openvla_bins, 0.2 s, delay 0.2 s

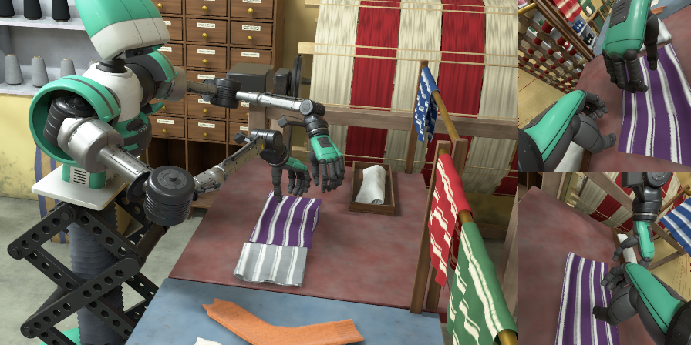R 73 57 1524, 1 91 42, 63 -33 70, 41, tips 15 19 124, 21 75 125, 4 75 126, -13 76 122, -28 78 109. L 177 33 1597, 0 95 32, -33 -30 89, 42, tips 15 -19 124, 21 -75 125, 4 -75 125, -13 -76 122, -28 -78 110. Base. Camera 1513, 3 -92 -39

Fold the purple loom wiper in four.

122 121 149 129 106 119 110 128 128 128 128 128 128 128 128 128 128 128 128 128 128 128 124 126 133 129 150 138 111 128 128 128 128 128 128 128 128 128 128 128 128 128 128 128 128 128 128
